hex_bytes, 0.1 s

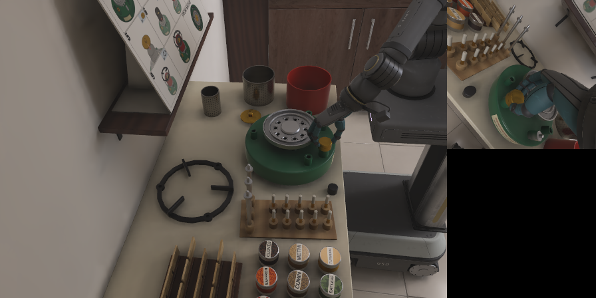R 206 662 654, 1 100 -1, -100 1 -2, 27, tips 12 21 104, 20 61 105, 5 60 105. Base. Camera 775, -6 71 70, 100 9 0

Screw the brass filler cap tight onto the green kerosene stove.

8047FC7FF7FF7FF9E2D7A800800800800800800800800800800800800
